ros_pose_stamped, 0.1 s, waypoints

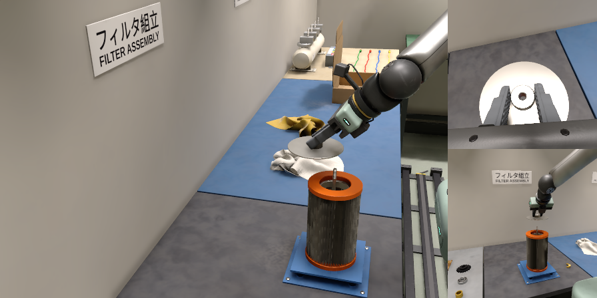R 437 212 1121, 72 -10 -69, -14 -99 0, 32. Camera 309 1178 1545, 31 -86 -42, -95 -32 -4
pose: {position: {x: 0.4373, y: 0.2117, z: 1.1215}, orientation: {x: 0.916, y: -0.066, z: 0.394, w: 0.027}}
gripper: {position: 0.0317}

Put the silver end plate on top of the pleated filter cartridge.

pose: {position: {x: 0.4144, y: 0.2221, z: 1.1248}, orientation: {x: 0.917, y: -0.039, z: 0.396, w: 0.019}}
gripper: {position: 0.0199}
